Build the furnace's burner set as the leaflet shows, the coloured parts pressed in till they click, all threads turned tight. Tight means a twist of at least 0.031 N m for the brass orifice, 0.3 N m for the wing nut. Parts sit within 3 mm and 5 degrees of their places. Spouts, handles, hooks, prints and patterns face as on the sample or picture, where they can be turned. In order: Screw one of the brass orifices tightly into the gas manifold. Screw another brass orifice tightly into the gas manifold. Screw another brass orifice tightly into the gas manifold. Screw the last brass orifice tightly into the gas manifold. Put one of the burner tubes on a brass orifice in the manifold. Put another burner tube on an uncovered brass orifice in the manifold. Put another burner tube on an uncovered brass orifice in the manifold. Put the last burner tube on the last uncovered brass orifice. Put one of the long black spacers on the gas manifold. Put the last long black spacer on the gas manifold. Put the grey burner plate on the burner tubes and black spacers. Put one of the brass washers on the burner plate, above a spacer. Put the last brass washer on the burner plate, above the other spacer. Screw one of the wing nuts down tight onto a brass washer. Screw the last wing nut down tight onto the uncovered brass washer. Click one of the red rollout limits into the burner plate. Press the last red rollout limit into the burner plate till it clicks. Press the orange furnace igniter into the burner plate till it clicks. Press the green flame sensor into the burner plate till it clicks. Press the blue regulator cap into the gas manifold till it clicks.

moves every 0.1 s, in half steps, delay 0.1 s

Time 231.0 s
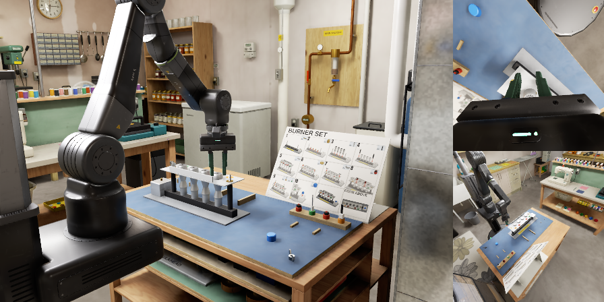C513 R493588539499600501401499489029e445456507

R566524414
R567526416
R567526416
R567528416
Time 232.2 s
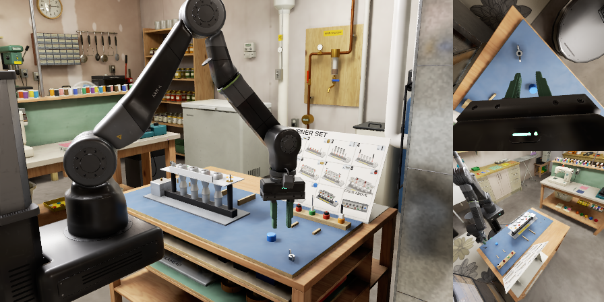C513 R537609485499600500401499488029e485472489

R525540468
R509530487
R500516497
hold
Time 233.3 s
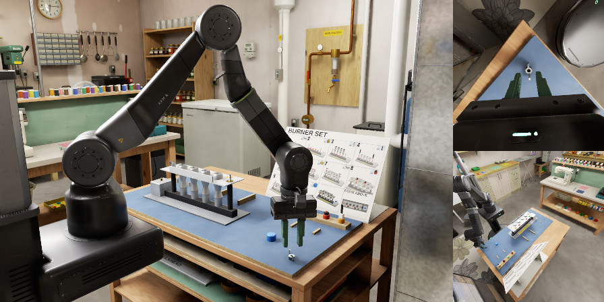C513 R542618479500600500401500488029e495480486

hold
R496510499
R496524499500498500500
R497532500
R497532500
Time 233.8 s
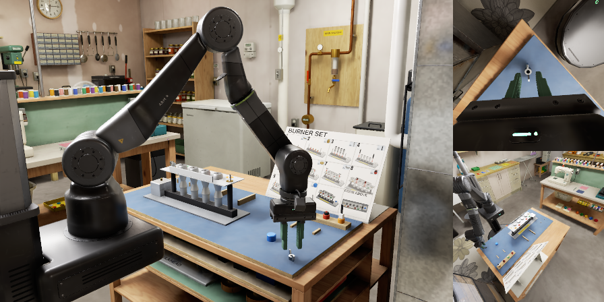C513 R541622479500600500401500488029e498483486

R497528500
R497520500
R497510500
hold
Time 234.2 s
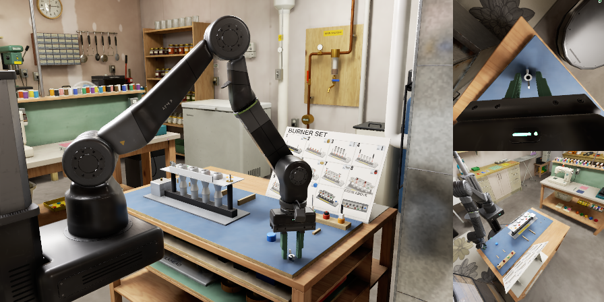C513 R541627479499600500401499487029e500486487

hold
R498498499501500498481
hold
hold
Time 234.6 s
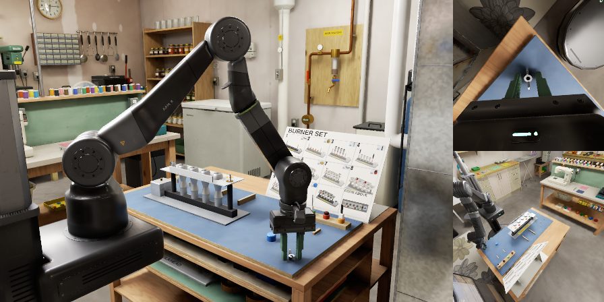C513 R541628479500600501401500488020e500486487

hold
R499496502
R496486505500496500500
R491472511500490500495
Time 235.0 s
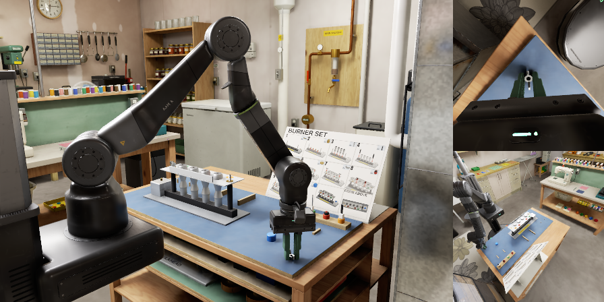C513 R541627479500600500401500486015e500485487

R480458530500480500504
R470452548500468500500
R462446562500456500500
R457444571500448500500
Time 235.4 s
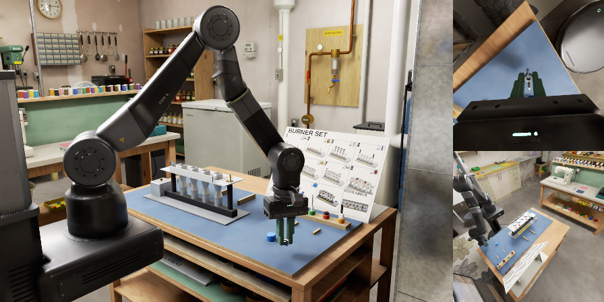C513 R537618487500600500405500468015e494479490

R455446577500446500500
R455448577500446500500
R455448577500446500500
R453450576502446501500
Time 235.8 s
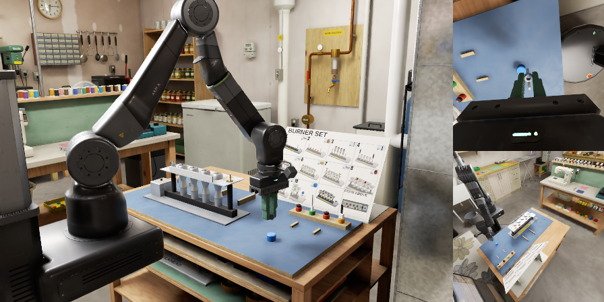C513 R526605506500600500429500429015e477468499

R452452577502444501500
R453452579500444500500
R452454580500444500500
R452456580502444501500
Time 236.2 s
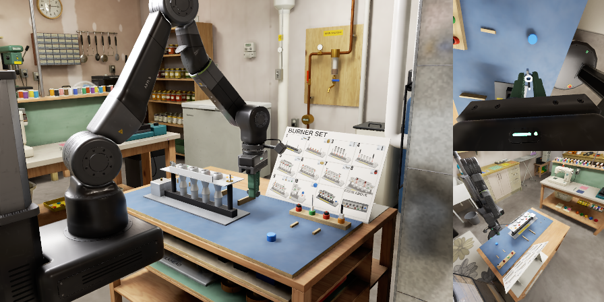C513 R517596521500600500460500408015e467463503

R452456580502442501500
R452458580500442500500
R453464579500444500500
R456472576502446501500
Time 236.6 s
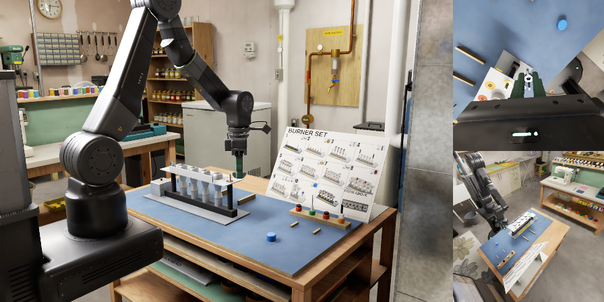C513 R506586541500600500508500400015e453459508

R465484559502456501500
R475498542500470500500
R486512522500484500500
R493520508
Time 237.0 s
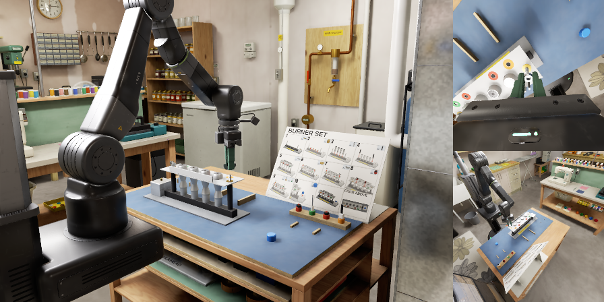C513 R500586551500600500533500405015e450460512

hold
R500504497
hold
R498500499
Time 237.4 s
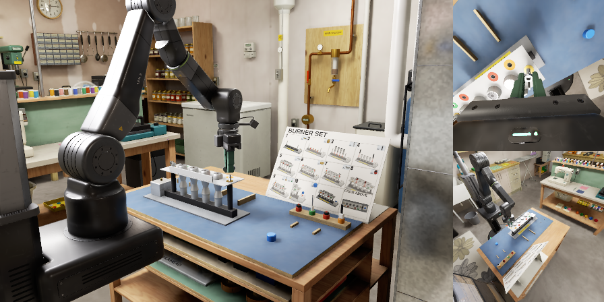C513 R500588551500600500533500405015e451460513

hold
hold
R500498497
hold
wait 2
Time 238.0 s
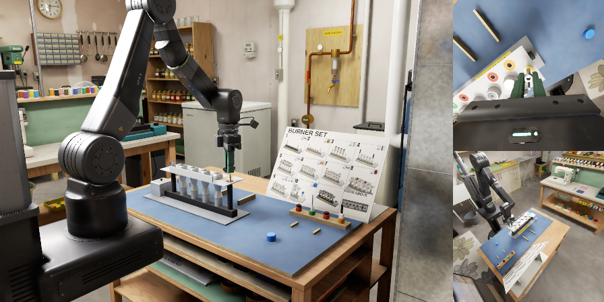C513 R500588551500600500533500405015e451460513

R500504497
R503510497
R501514498
R501510498
R498504499
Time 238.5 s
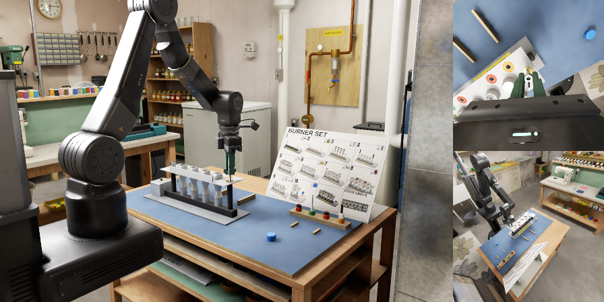C513 R501590551500600500533500405015e452461514

hold
hold
hold
R500508497
R500514497
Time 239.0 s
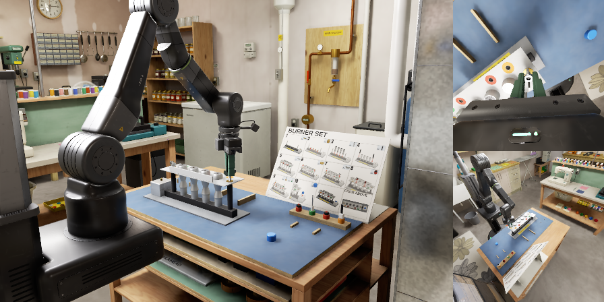C513 R501590551500600500533500405015e453462515

R498516499
R498514499500506500500
R498508499500544500500
R498500499501586498500
